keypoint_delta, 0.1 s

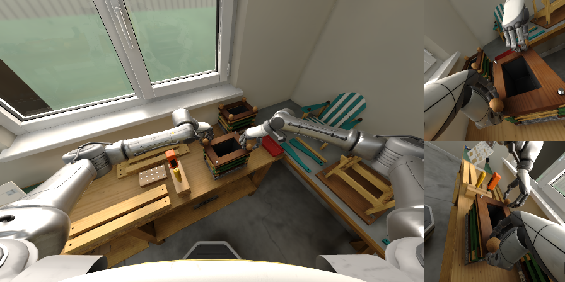R 204 599 479, 1 100 1, -99 1 17, 33, tips 15 26 134, 25 75 135, 6 76 135, -11 76 131. L -34 593 516, 0 100 -1, -72 0 -69, 33, tips 14 -26 134, 25 -75 135, 6 -75 135, -11 -76 131. Base. Head 0 49. Camera 787, 0 75 66, 100 0 0

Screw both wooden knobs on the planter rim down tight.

R499498501490501523504500473t500503500i500496500m500496500r500495500 L501501500525499494475499508t501495500i500504500m500504500r500505500 B500500500 E499500
